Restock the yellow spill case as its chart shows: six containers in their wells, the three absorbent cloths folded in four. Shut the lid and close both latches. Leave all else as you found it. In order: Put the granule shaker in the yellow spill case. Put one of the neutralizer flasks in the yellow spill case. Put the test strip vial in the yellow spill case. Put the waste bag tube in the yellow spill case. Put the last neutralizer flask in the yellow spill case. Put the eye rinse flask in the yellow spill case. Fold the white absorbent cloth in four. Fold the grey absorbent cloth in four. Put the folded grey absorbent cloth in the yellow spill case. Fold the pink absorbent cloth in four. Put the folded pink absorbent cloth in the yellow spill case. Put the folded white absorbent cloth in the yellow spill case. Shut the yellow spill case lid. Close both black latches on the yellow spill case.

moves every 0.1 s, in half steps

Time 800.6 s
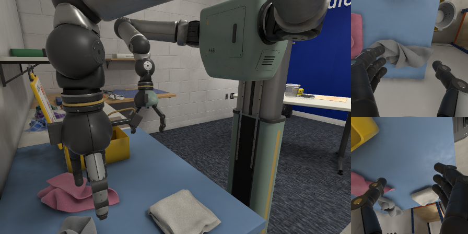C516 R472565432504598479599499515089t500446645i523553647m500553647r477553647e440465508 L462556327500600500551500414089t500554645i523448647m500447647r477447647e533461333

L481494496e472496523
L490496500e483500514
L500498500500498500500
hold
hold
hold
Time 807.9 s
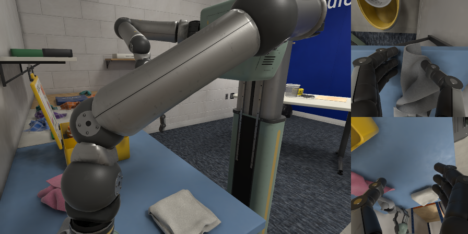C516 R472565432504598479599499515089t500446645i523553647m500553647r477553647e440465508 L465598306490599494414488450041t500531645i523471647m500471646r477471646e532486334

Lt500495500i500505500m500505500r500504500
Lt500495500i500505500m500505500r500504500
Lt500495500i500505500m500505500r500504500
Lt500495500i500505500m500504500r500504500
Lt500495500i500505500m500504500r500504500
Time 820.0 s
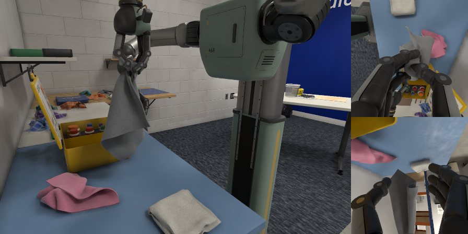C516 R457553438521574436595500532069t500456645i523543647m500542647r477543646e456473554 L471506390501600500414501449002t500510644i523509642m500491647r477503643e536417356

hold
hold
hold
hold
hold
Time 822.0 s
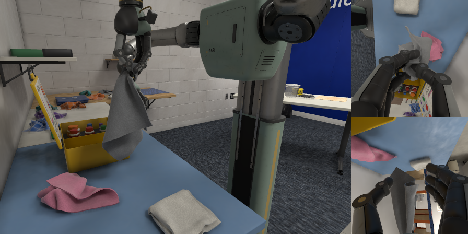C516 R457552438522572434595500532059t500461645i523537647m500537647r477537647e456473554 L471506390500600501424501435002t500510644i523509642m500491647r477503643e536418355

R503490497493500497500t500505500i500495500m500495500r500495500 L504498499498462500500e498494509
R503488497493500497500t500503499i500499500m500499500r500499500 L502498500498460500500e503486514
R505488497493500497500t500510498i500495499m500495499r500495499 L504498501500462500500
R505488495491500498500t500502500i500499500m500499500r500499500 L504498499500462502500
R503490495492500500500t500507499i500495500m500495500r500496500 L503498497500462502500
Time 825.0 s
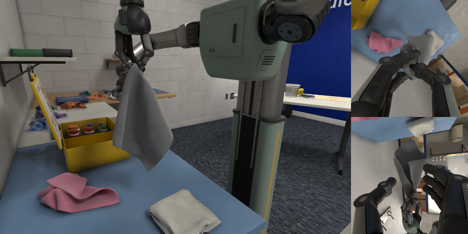C516 R459536431530539413595500532050t500465645i523533647m500533646r477533647e462477561 L471505389500600500595500470001t500508643i523510642m500490648r477504643e537417355

R503494495 L504500499500484500500
hold
hold
hold
hold
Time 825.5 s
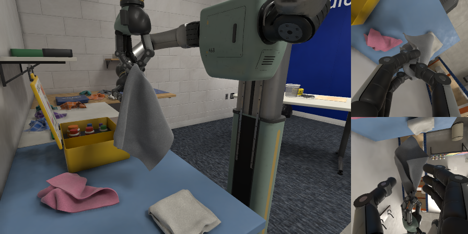C516 R459536431530538412595500532050t500465645i523533647m500533646r477533647e462477561 L471506390500600500597500475001t500508643i523510642m500490648r477504643e537417354

hold
hold
hold
hold
hold
hold
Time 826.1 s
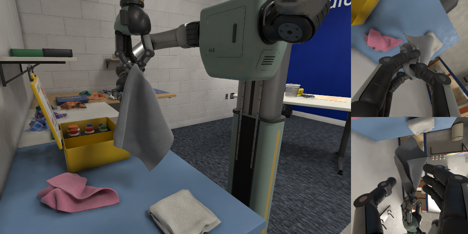C516 R459536431530538412595500532050t500465645i523533647m500533646r477533647e462477561 L471506389500600500597500475001t500508643i523510642m500490648r477504643e537417354

hold
hold
hold
hold
hold
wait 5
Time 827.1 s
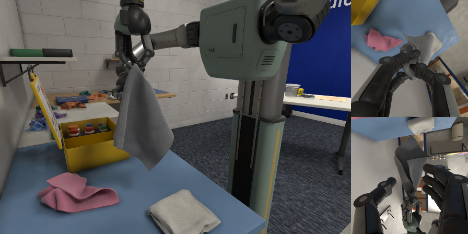C516 R459536431530538412595500532050t500465645i523533647m500533646r477533647e462477561 L471506389500600500597500475001t500508643i523510642m500490648r477504643e537417354

hold
hold
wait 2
R504498493500496500500
R504500483498492500500
R504502472498490499500
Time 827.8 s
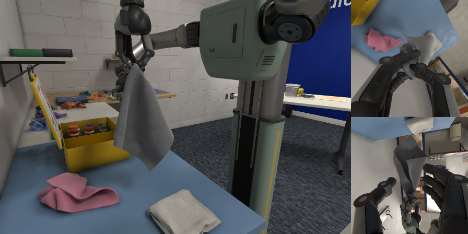C516 R459536429532537413594500535050t500465645i523533647m500533646r477533647e460477559 L471506390500600500597500475001t500508643i523510642m500490648r477504643e537417354

R504502464498486499500e462496451 L501498498
R505504458498480499500e457496440
R505502452496478499500
R507504449498478499500
R507502449498478499500
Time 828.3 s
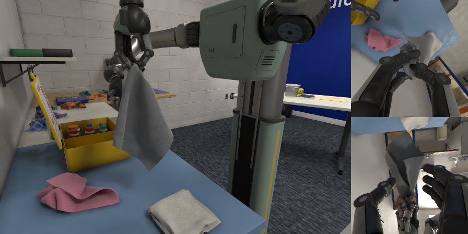C516 R460537418548534419586500551050t500465645i523533647m500533646r477533647e450477544 L471506389500600500597500475001t500508643i523510642m500490648r477504643e537417355

R507504451495478497500
R509506451495478497500
R514508454498484499500
R521508456498490500500
R528510461
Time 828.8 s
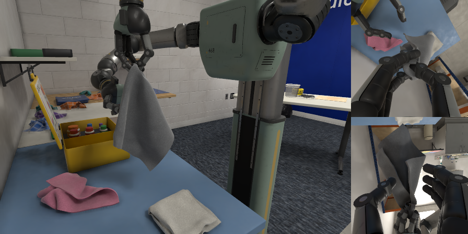C516 R463539405562531428576500565050t500465645i523533647m500533646r477533647e443481526 L471506389500600500597500475001t500508643i523510642m500490648r477504643e537417355

R531512464
R529512466
R526510471
R520508479
R515504486
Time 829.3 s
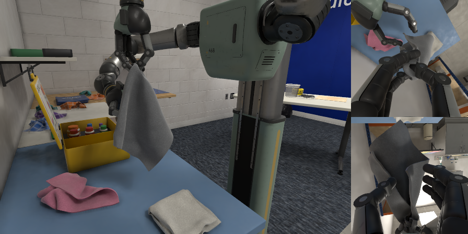C516 R469543397562531428576500565050t500465645i523533647m500533646r477533647e442484519 L471506389500600500597500475001t500508643i523510642m500490648r477504643e537417355

R509500494
hold
hold
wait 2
Rt500501500i500498500m500498500r500498500
Rt500504500i500495500m500495500r500495500
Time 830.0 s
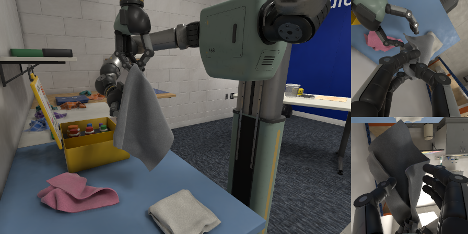C516 R470543396562531428576500565048t500466645i523532647m500532646r477532647e442484519 L471506389500600500597500475001t500508643i523510642m500490648r477504643e537417355

hold
Rt500504500i500495500m500495500r500495500
Rt500504500i500495500m500495500r500495500
Rt500504500i500495500m500495500r500495500
Rt500504500i500495500m500495500r500495500
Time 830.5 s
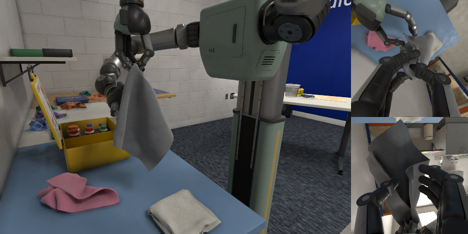C516 R470543396562531428576500565035t500471645i523524647m500524646r477524647e442484519 L471506389500600500597500475001t500508643i523510642m500490648r477504643e537417355

Rt500504500i500495500m500495500r500495500
Rt500504500i500495500m500495500r500495500
Rt500504500i500495500m500495500r500495500
Rt500504500i500495500m500495500r500495500
Rt500504500i500495500m500495500r500495500
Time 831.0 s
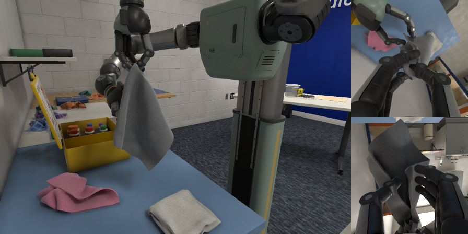C516 R470543396562531428576500565023t500477645i523517647m500517646r477517647e442484519 L471506389500600500597500475001t500508643i523510642m500490648r477504643e537417355

Rt500504500i500495500m500495500r500495500
Rt500504500i500495500m500495500r500495500
Rt500504500i500495500m500495500r500495500
Rt500504500i500495500m500495500r500495500
Rt500504500i500495500m500495500r500495500
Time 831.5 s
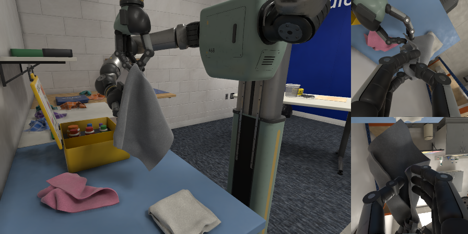C516 R470543396562531428576500565010t500482645i523510647m500510647r477510647e442484519 L471506389500600500597500475001t500508643i523510642m500490648r477504643e537417355

Rt500504500i500495500m500495500r500495500
Rt500504500i500495500m500495500r500495500
Rt500504500i500496500m500496500r500496500
Rt500504501i500495500m500495500r500494500
Rt500504501i500495500m500495500
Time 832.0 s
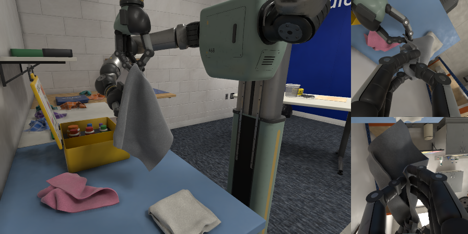C516 R470543396562531428576500565002t500486646i523503647m500505648r477503647e442484519 L471506389500600500597500475001t500508643i523510642m500490648r477504643e537417355

Rt500506500
Rt500508499
Rt500506497i500498499m500494497r500498499
Rt500511495i500496498m500491496r500496498
Rt500515493i500494497m500488495r500494497
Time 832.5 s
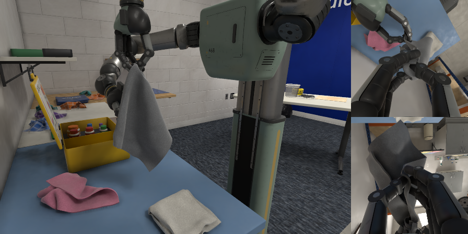C516 R470543396562531428576500565001t500488646i523498646m500506648r477499646e442484519 L471506389500600500597500475001t500508643i523510642m500490648r477504643e537417355

Rt500516492i500494497m500487494r500494497
Rm500487495
Rt500515493
hold
hold
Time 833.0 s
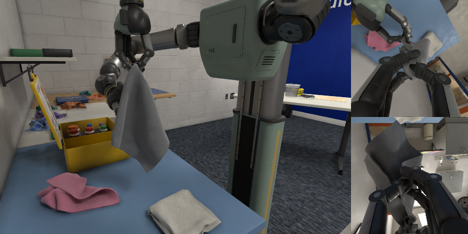C516 R470543396562531428576500565000t500491645i523494643m500508649r477495644e442484519 L471506389500600500597500475001t500508643i523510642m500490648r477504643e537417355

hold
hold
hold
hold
hold
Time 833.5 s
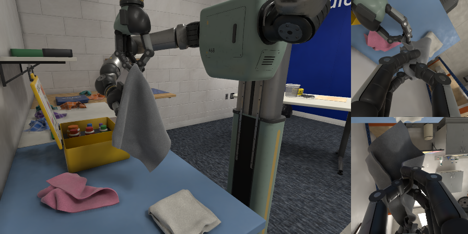C516 R470543396562531428576500565000t500491645i523494643m500508649r477495644e442484519 L471506389500600500597500475001t500508643i523510642m500490648r477504643e537417355

hold
hold
hold
hold
hold
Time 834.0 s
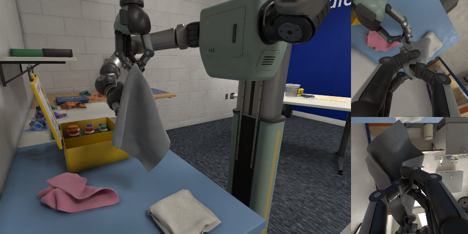C516 R470543396562531428576500565000t500491645i523494643m500508649r477495644e442484519 L471506389500600500597500475001t500508643i523510642m500490648r477504643e537417355

hold
hold
hold
hold
hold
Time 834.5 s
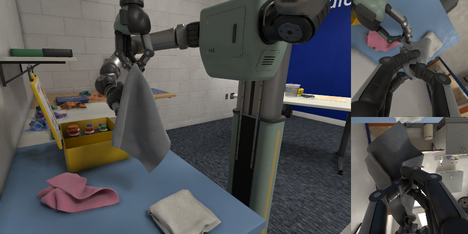C516 R470543396562531428576500565000t500491645i523494643m500508649r477495644e442484519 L471506389500600500597500475001t500508643i523510642m500490648r477504643e537417355

hold
hold
hold
hold
hold
hold
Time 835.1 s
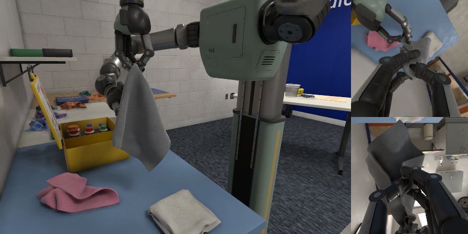C516 R470543396562531428576500565000t500491645i523494643m500508649r477495644e442484519 L471506389500600500597500475001t500508643i523510642m500490648r477504643e537417355

hold
hold
hold
hold
R499494506505500503500 L508500492500502500500
R495490514508502506500 L513500485500508500500
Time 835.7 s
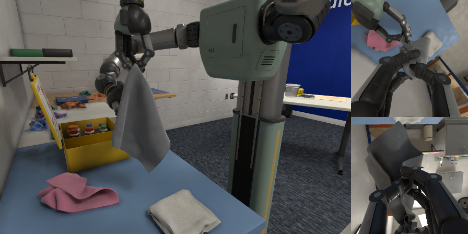C516 R470542397561533428576500565000t500491645i523494643m500508649r477495644e442484519 L472506388500600500596500474001t500508643i523510642m500490648r477504643e537417354

R494484518510504508500 L515500478500512500500
R495480522512504507500 L517502476500512500500
R491474523512504509500 L517506476500514500500
R489468525515504511500e502454518 L516510474500516500500
R491464523515504513500e501446514 L516514474500518500500m500517493
